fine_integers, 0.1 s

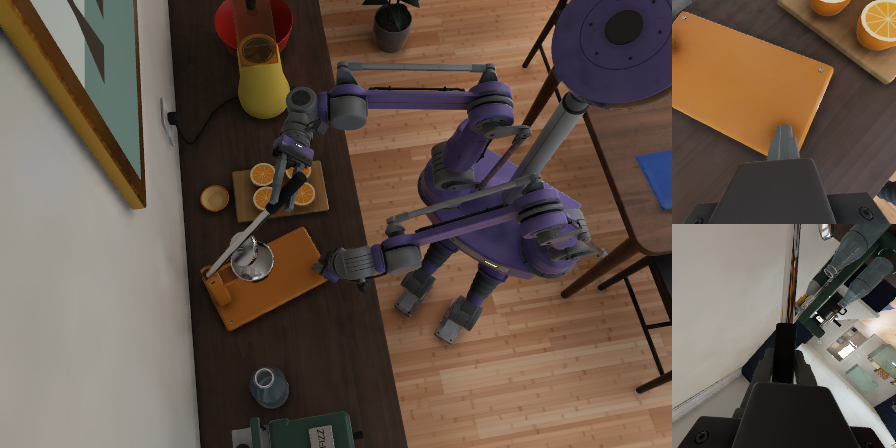R 429 -375 445, 89 45 6, -33 74 -58, 26. L 393 -318 37, 4 -48 -88, -100 -8 -1, 0. Camera 793 -13 1530, -33 -21 -92, -58 81 2
42937,-37467,44455,-7856,12886,-1266,2581,39310,-31781,3656,20235,-18737,5251,0

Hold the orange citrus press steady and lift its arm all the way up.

46033,-38979,46757,-6717,13524,-435,0,39386,-31727,2961,20311,-18800,5087,8
